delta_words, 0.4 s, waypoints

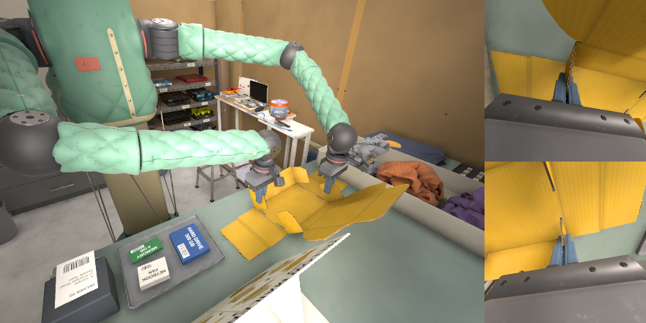R 62 500 588, -3 100 4, -76 0 -65, 2. L 313 506 647, -1 100 1, -76 0 -64, 2. Base. Camera 560, 0 51 86, 100 0 0

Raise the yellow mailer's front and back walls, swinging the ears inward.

R right 12 down 16 near 13 tipaway 7 cw 1 tipleft 6 close 2 L left 9 down 8 away 12 tipnear 13 tipright 11 close 2 B500500500
